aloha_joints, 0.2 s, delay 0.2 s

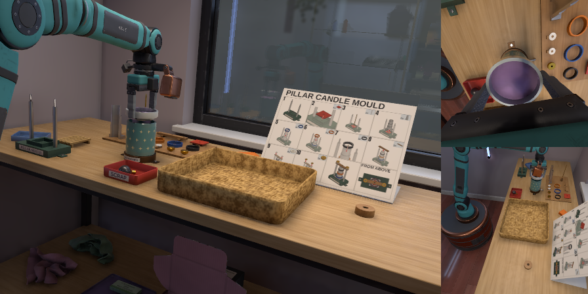R joints -9 14 83 0 83 97, 797 112 154, 0 0 -100, 100 3 0, 101. Camera -238 -645 377, 88 40 -24, 43 -90 9
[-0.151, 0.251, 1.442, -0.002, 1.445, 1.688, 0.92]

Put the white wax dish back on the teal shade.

[-0.152, 0.253, 1.469, -0.002, 1.417, 1.688, 0.82]
